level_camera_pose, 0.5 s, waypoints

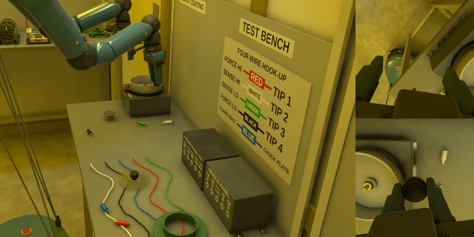R -59 541 1502, 12 99 7, 50 0 -86, 36. L -222 513 1728, 0 100 0, 72 0 -70, 94. Base. Camera 709, 2 43 90, 100 -5 0
R485635625512599507550500414036 L445628682500600500572500430094 B500500500

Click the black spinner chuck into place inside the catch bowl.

R473635646511599508557500418026
